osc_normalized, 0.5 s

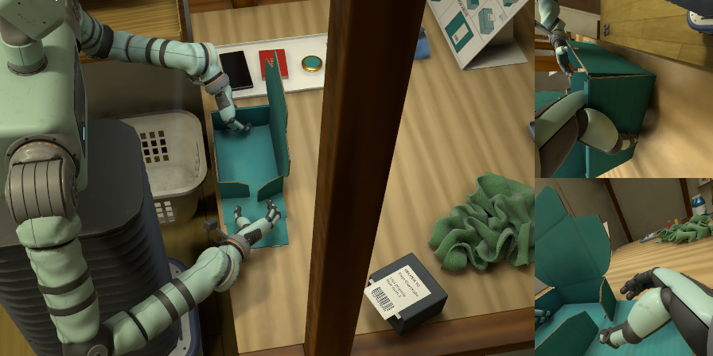R 408 -96 854, 3 94 -34, 100 -2 4, 57, tips 13 5 104, 18 74 105, 3 74 105. L 427 193 817, 60 8 -80, 5 99 14, 5, tips 10 -30 104, 18 -47 104, 3 -47 105. Base. Camera 309 -953 2082, 9 60 -79, 99 -17 -1

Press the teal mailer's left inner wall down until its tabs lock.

[-0.001, 0.386, -0.064, -0.010, 0.001, -0.027, -0.42, 0.000, 0.000, 0.000, 0.000, 0.000, 0.000, 0.000, 0.000, 0.000, 0.000, 0.000, 0.000, 0.000, 0.000, 0.000, 1.00, -0.015, -0.002, -0.005, 0.000, 0.000, 0.000, 0.000, 0.000, 0.000, 0.000, 0.000, 0.000]
